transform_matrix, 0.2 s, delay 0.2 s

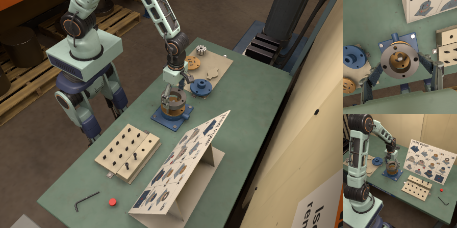R 466 46 110, 0 1 -100, -3 -100 -1, 111. Base. Camera 809 -616 924, -29 55 -78, 86 51 4
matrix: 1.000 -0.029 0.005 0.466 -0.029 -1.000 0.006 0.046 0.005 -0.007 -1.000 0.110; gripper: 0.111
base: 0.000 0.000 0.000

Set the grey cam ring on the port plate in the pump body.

matrix: 1.000 -0.029 0.006 0.466 -0.029 -1.000 0.007 0.045 0.006 -0.007 -1.000 0.110; gripper: 0.098
